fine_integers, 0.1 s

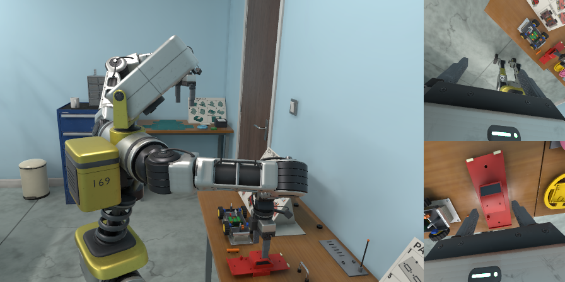R 414 -222 88, 0 0 -100, -39 -92 0, 73. L 420 312 518, 0 0 -100, 0 -100 0, 110. Base. Camera -273 -852 721, 57 78 -27, 81 -58 4
41425,-22176,8784,-30775,6275,-55,7333,42019,31207,51825,31415,7,5,11000,0,0,0

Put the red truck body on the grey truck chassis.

41392,-22022,7497,-30754,6399,-45,7333,42027,31205,51821,31415,1,3,11000,2,-2,0
